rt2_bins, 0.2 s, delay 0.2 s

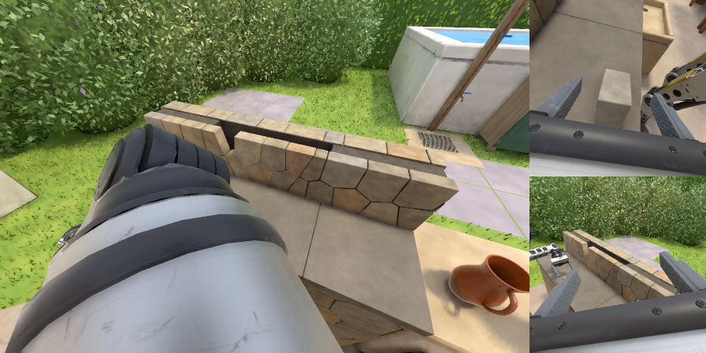R 392 -102 1305, 9 99 -7, 94 -7 33, 110. L 117 456 890, 54 -63 -56, -77 -64 -1, 94. Base. Head 63 43. Camera 77 74 1357, 33 65 -69, 89 -45 0

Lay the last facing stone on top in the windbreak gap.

0 128 128 128 128 128 128 0 133 121 109 130 131 130 36 128 128 128 128 128
